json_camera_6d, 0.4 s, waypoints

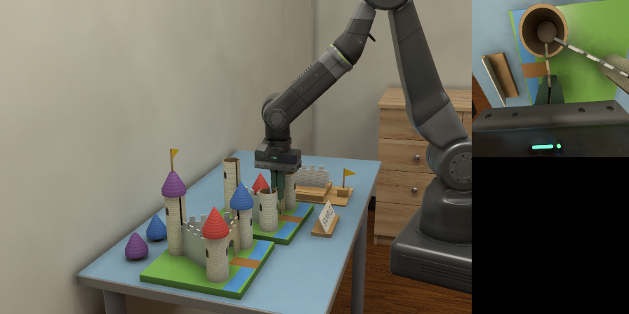R 110 97 1316, 3 95 30, -92 -9 39, 2. Base. Camera 566, -3 -95 -30
{"arm": {"position": [0.110, 0.097, 1.316], "rotation": [-0.400, 0.285, -0.871, -0.916, -0.089, 0.391], "gripper": 0.002}, "base": [0.000, 0.000, 0.000]}

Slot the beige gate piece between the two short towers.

{"arm": {"position": [0.110, 0.097, 1.316], "rotation": [-0.400, 0.284, -0.871, -0.916, -0.090, 0.391], "gripper": 0.019}, "base": [0.000, 0.000, 0.000]}
